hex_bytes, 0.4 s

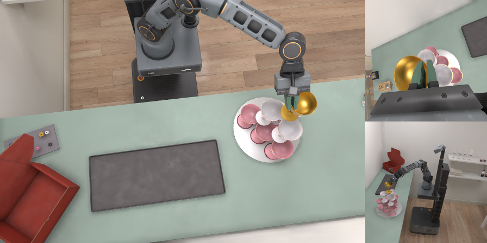R 355 794 275, 19 70 -68, -97 22 -4, 8. Base. Camera 1165, 0 96 26, 100 0 0

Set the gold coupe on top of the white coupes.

7D680E82A800800800FFF800800800
